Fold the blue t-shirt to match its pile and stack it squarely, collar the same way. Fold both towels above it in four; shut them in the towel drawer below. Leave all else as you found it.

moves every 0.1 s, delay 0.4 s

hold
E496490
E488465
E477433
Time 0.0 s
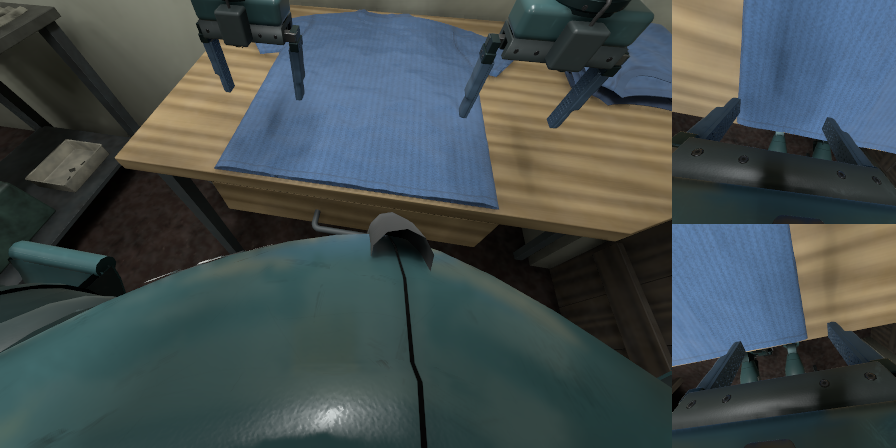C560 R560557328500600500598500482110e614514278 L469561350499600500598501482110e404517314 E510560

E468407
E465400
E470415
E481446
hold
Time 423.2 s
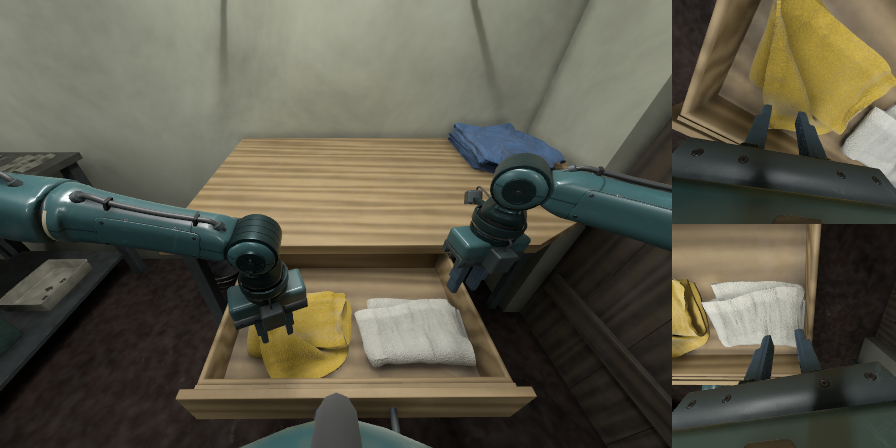C538 R558594325495600500598505518029e619542279 L473608310499600500592501538032e402531300 E500538

L498511478501507497500
L499512486500505498500
L499514493
L500514497500501500500
L500514498501501500500
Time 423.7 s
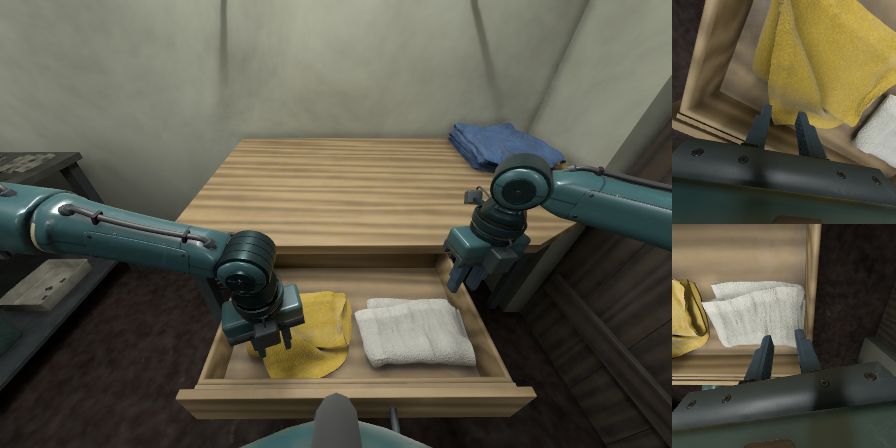C538 R558594325495600500598505518029e619542279 L473611304502600500595498532032e400533299 E500538

L500515498
L499514499501501499500
L500509499
L500503499500500500500
hold
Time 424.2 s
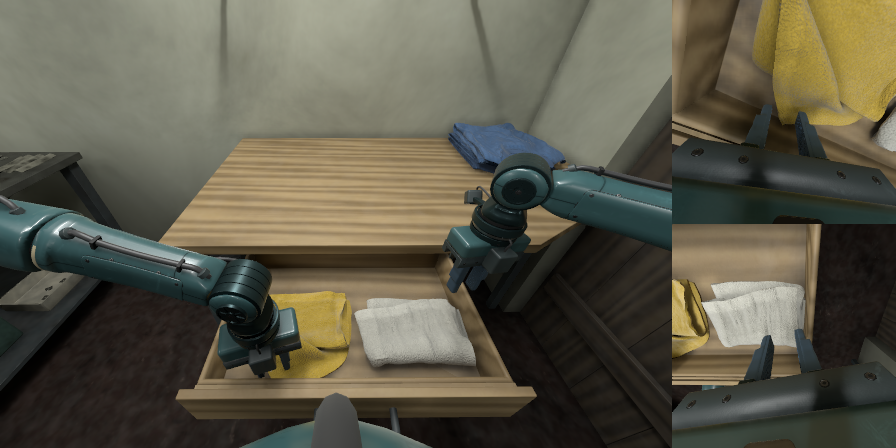C538 R558594325495600500598505518029e619542279 L472618299504600501596496527032e400537299 E500538

hold
L499502501
L498505501
L497507501
L498506501
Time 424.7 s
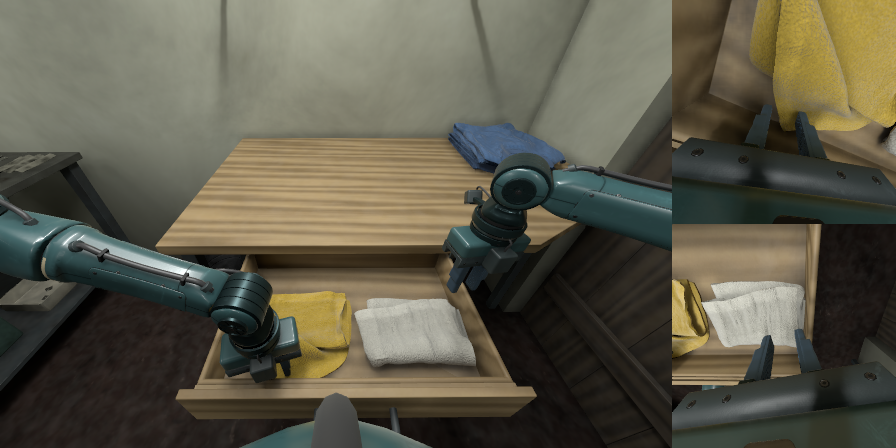C538 R558594325495600500598505518029e619542279 L472622299504600501596496526032e400539299 E500538

L499504500
hold
hold
hold
hold
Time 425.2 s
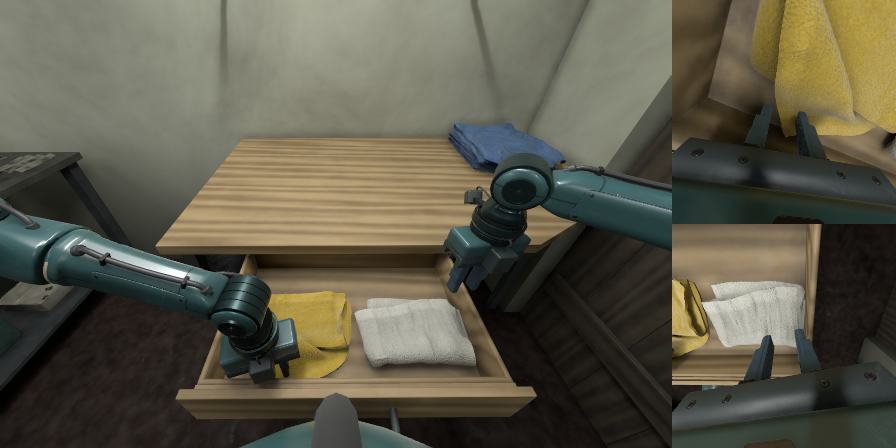C538 R558594325495600500598505518029e619542279 L471624299504600501596496526032e400541299 E500538

L500501501
L500502501
L500503500
L500503499
L500503500
L500503500
hold
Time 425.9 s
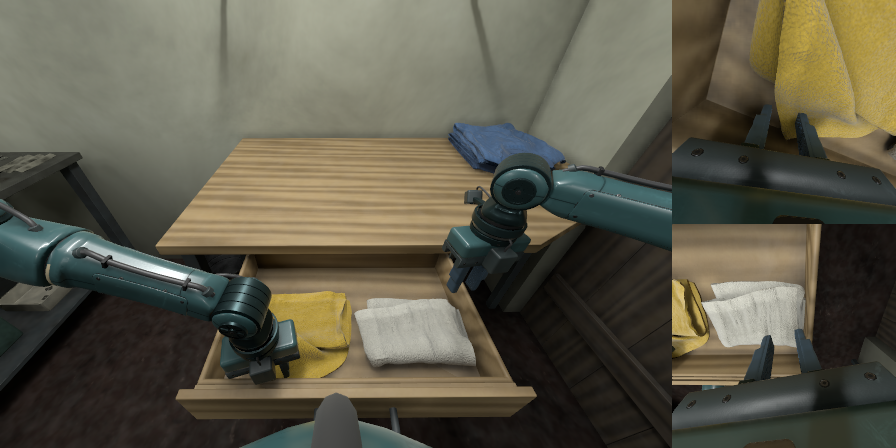C538 R558594325495600500598505518029e619542279 L471625299504600501596496526032e400541299 E500538

L499502500
L499503500
L500503500
hold
hold
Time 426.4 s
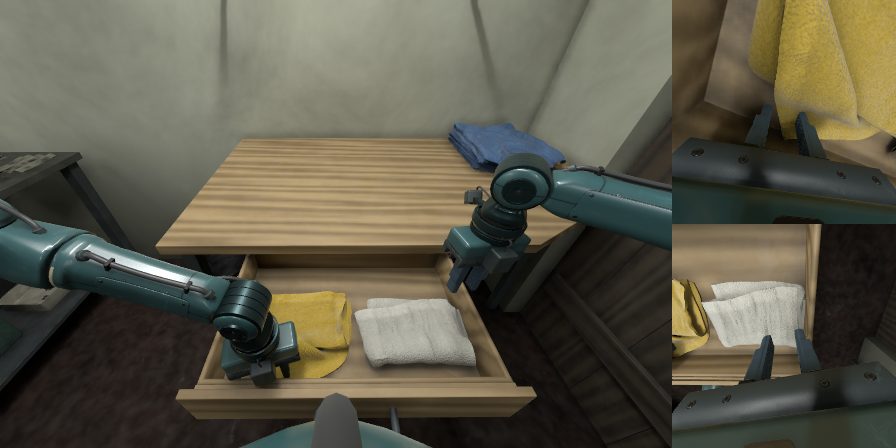C538 R558594325495600500598505518029e619542279 L471626299504600501596496526032e400542299 E500538

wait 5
L500502500500500500495
L501502500
L501503500499500501495
L502502500
L502502500500500500495
L502503500500500500500
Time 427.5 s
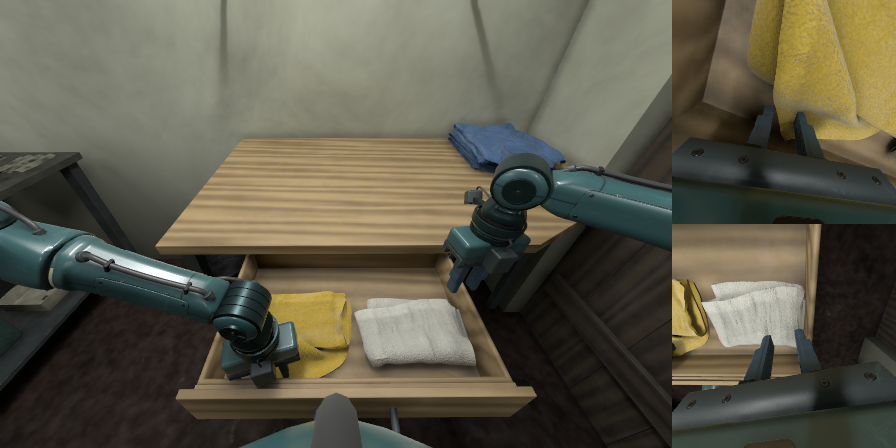C538 R558594325495600500598505518029e619542279 L471627299505600501596495526027e400542299 E500538

L502502500500500500496
L503502500
L503502501500500500495
L503502501
L502502501500500501497
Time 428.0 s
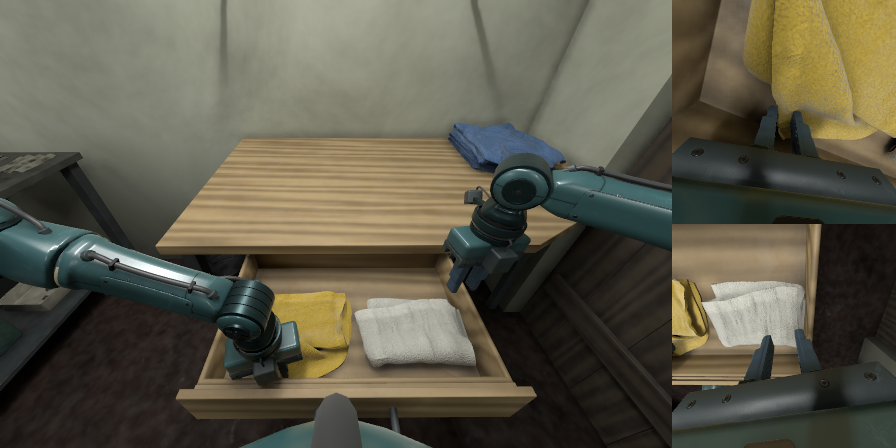C538 R558594325495600500598505518029e619542279 L472627300505600501596495526016e401542300 E500538

L502502501
L502503500499500500495
L503502501
hold
hold
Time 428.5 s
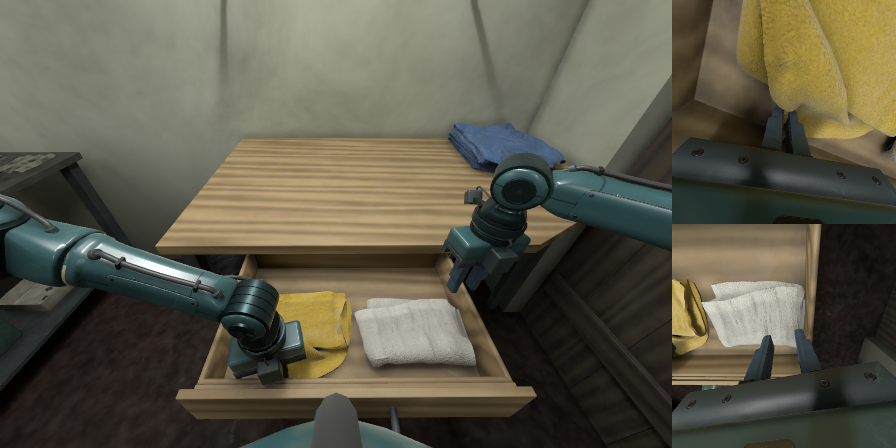C538 R558594325495600500598505518029e619542279 L474627300504600501596496526007e402543301 E500538

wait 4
L500496501500499500500
L501492502
L501489503500499501500
L501488503500498501500
L503486506500495501500
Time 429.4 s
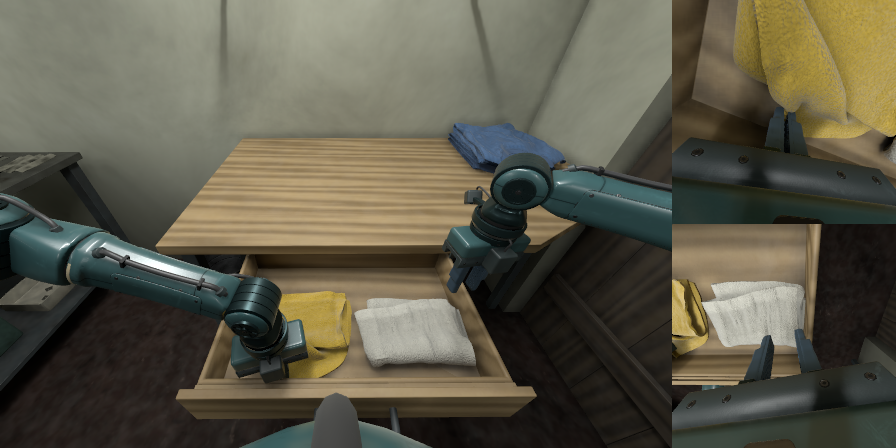C538 R558594325495600500598505518029e619542279 L474627300504600501596496526003e403543301 E500538

L505486509500493502500
L506486510500491502500
L506486510500491501500
L505486511500491501500
L505488510500492502500
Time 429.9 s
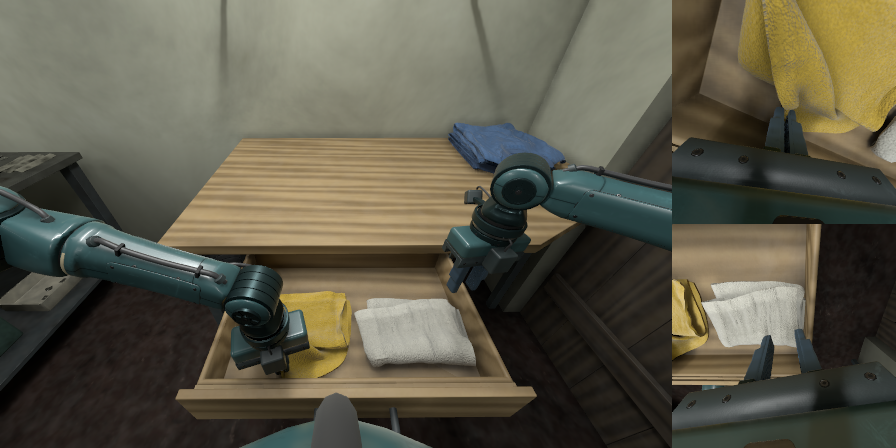C538 R558594325495600500598505518029e619542279 L475621302503600501595497530003e403540301 E500538

L504493506500495501500
L502497502500498500500
hold
hold
hold
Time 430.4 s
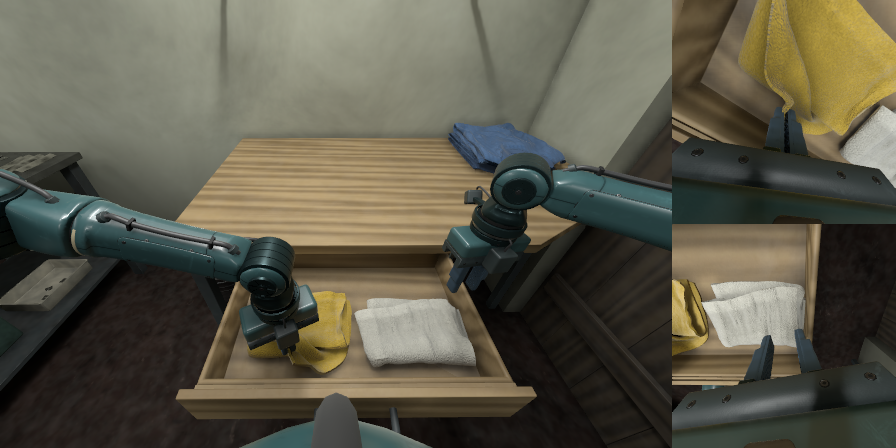C538 R558594325495600500598505518029e619542279 L478614307500600501590500545003e406536303 E500538

L503497505499495500500
L506494510499491500500
L508493512498489500500e510495504
L509493512498489500500
L509493512499490500500
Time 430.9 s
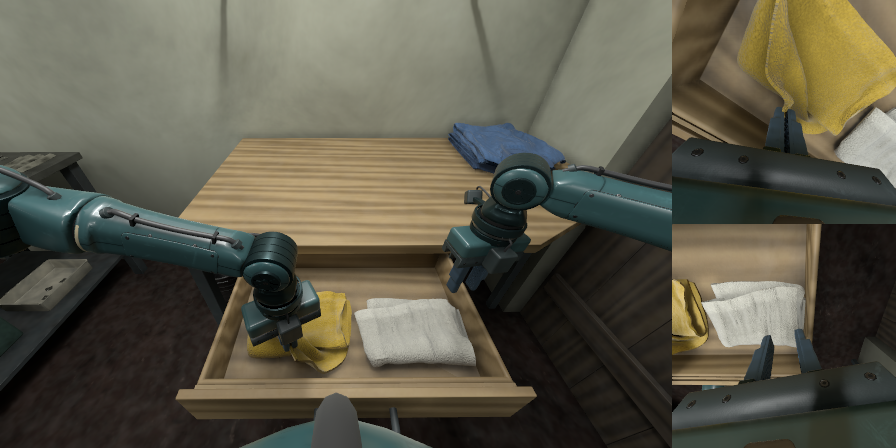C538 R558594325495600500598505518029e619542279 L478613308500600501589500547003e407536303 E500538

L508493512499490500500
L508493512499489500500
L508494512499489501500
L508497513498489501500
L508501513498489501500
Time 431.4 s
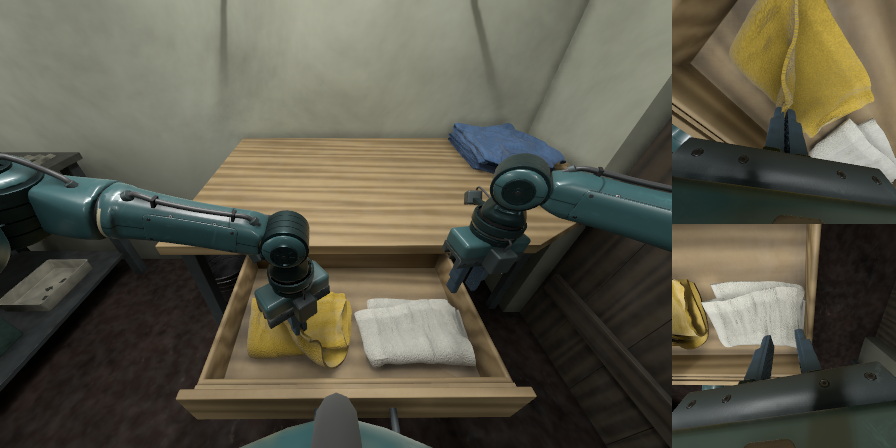C538 R558594325495600500598505518029e619542279 L483609314500600498578501562003e411534305 E500538

L508504513498489501500
L508504513498489501500
L508503513498490501500
L508503513498490501500
L508503513498489502500
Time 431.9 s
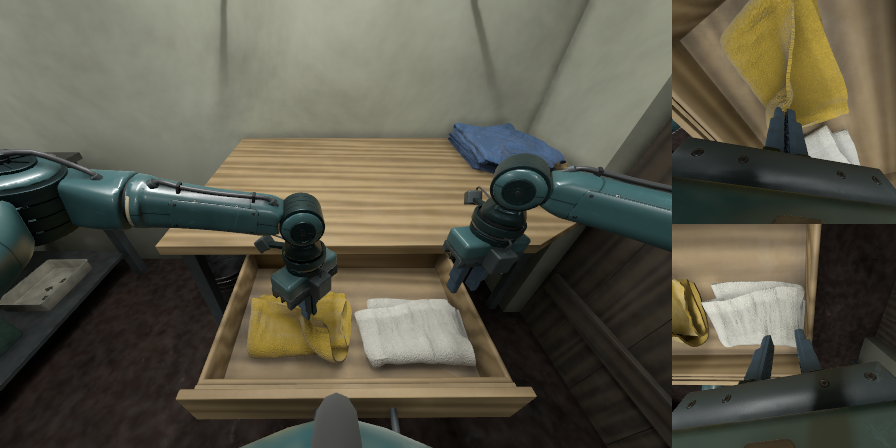C538 R558594325495600500598505518029e619542279 L487608321499600494564505577003e416534307 E500538

L508503513498489502500
L507505512498490502500
L505507510498491501500
L505509509498491501500
L505509509498491502500
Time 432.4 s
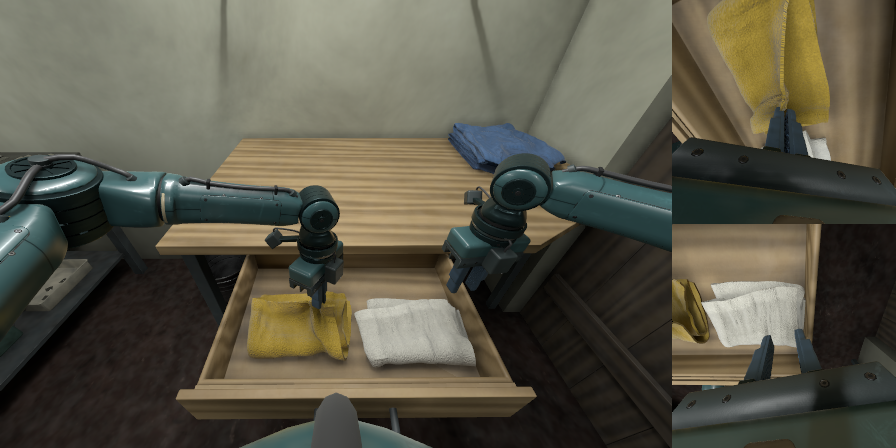C538 R558594325495600500598505518029e619542279 L491609328498599490548510587003e422537309 E500538

L505508509498491502500e514503503
L505508509498491502500
L505508509498491502500
L505508508498492502500
L503505505
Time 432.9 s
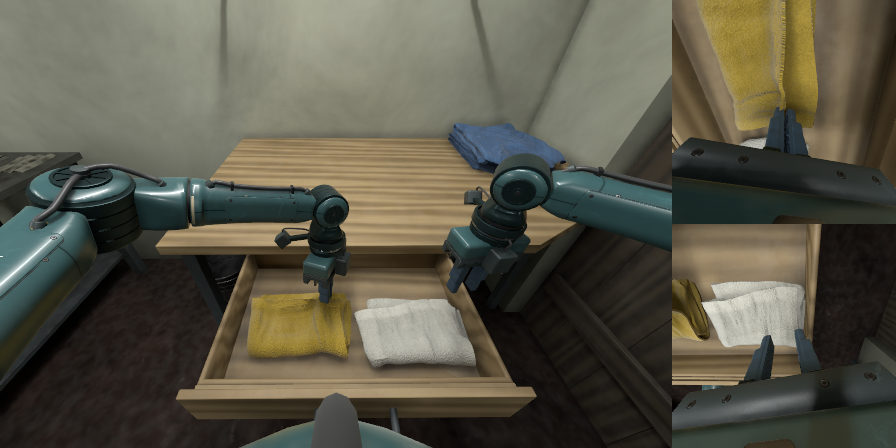C538 R558594325495600500598505518029e619542279 L494613333497599486532515593002e429540311 E500538

hold
hold
L500503501500499500500
L501506502
L501508502
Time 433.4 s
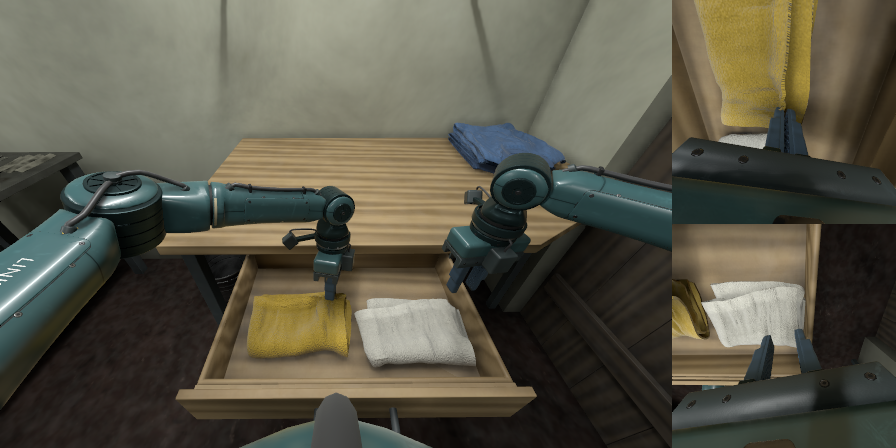C538 R558594325495600500598505518029e619542279 L497616337497598482521518596002e435543311 E500538

L501507502501500500510
L500504500501500500505
L500501498500500500506
L501500497
L501499497500500500513
L501499497
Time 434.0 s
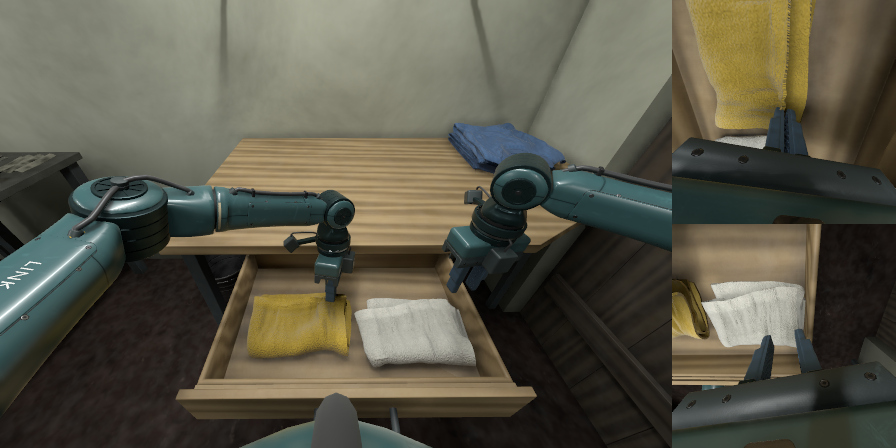C538 R558594325495600500598505518029e619542279 L497619338497598483520518596007e436544311 E500538

L500499498
hold
hold
L501496503503500500500
L501492506506500499500
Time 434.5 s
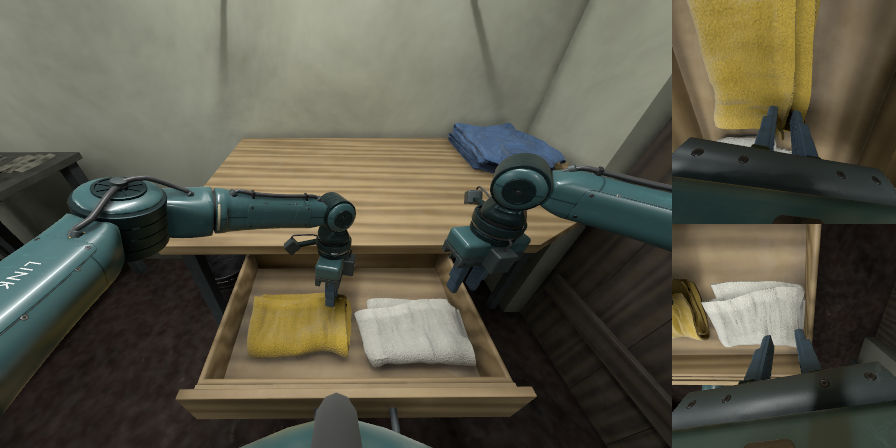C538 R558594325495600500598505518029e619542279 L497619336497598483520518596018e435544311 E500538

L500490508507500499500
L499489508507500499500
L499486504505501499500
L498483499504502499503
L496481496503502499500e490483498
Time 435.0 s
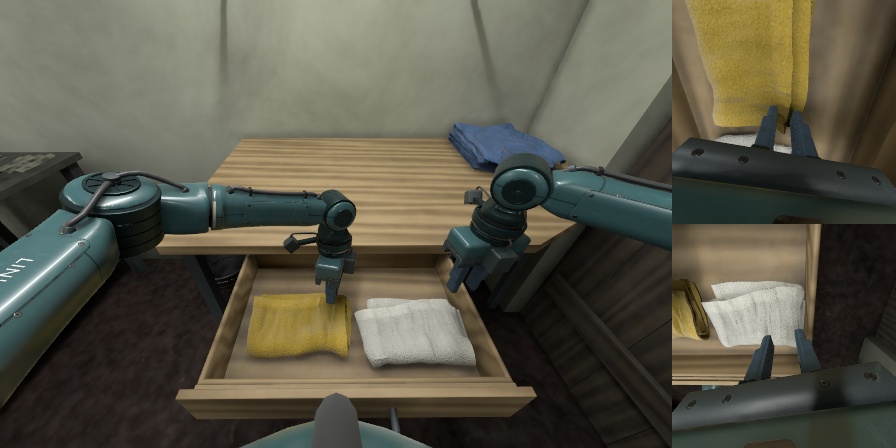C538 R558594325495600500598505518029e619542279 L497617338498599488520512597018e435543311 E500538

L496480495503502499500e491482498
L496480496503502500500e490485497
L496480495503503500504
L491481492502505500500
L486481489500507500504
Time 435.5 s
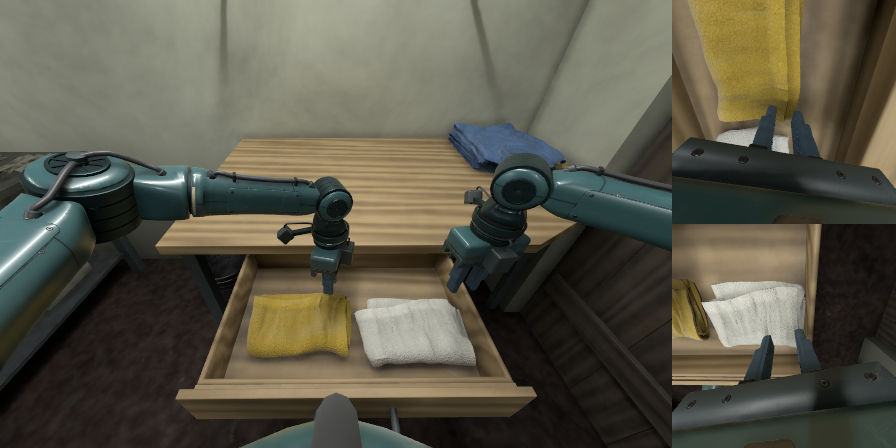C538 R558594325495600500598505518029e619542279 L496609338499600497522503597021e430536311 E500538

L483482487500508500500
L482483486500508500503
L482483486499508500500
L484483487499507500500
L490489491500505500500
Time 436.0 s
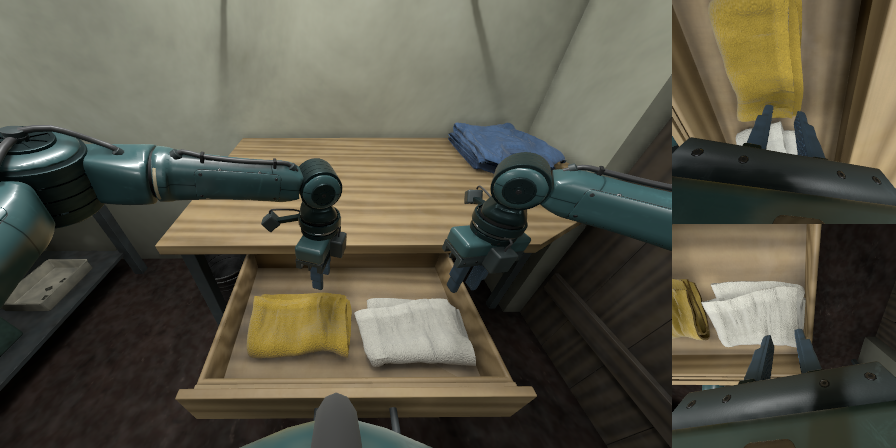C538 R558594325495600500598505518029e619542279 L491598334500600500531500595029e423529309 E500538

L496496497500502500500
hold
hold
R493499491501493499500 L491497496500505500507
R486499482502486499500 L482494493500511500513
